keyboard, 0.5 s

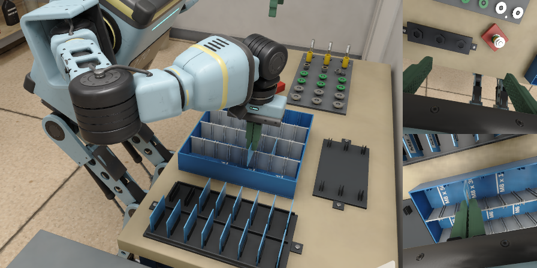R 114 523 662, -1 100 0, -94 -1 35, 1. L 229 386 1161, -1 100 1, -34 0 -94, 110. Base. Camera 631, 0 60 80, 100 0 0

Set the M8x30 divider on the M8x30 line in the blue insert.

R> d5 f2 w3 x1
